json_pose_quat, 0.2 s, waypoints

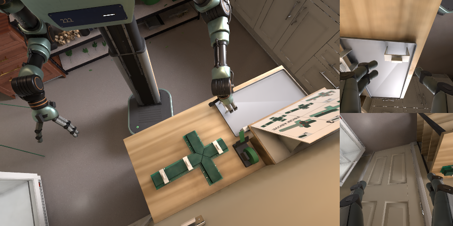R 408 -273 246, 60 1 -80, -12 99 -8, 126, tips 0 -75 146, 12 74 147, -12 74 147. L 270 508 97, -13 33 -93, -93 -36 0, 80, tips 0 49 145, 12 -48 146, -12 -48 146. Base. Camera 634 241 943, -37 -4 -93, 9 99 -7
{"right": {"position": [0.408, -0.273, 0.246], "rotation": [0.316, -0.069, 0.946, -0.020], "gripper": 0.126, "thumb": [0.000, -0.075, 0.146], "index": [0.012, 0.074, 0.147], "middle": [-0.012, 0.074, 0.147]}, "left": {"position": [0.270, 0.508, 0.097], "rotation": [0.103, -0.812, 0.555, 0.149], "gripper": 0.080, "thumb": [0.000, 0.049, 0.145], "index": [0.012, -0.048, 0.146], "middle": [-0.012, -0.048, 0.146]}, "base": [0.000, 0.000, 0.000]}

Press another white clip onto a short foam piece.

{"left": {"rotation": [0.103, -0.812, 0.555, 0.150]}}
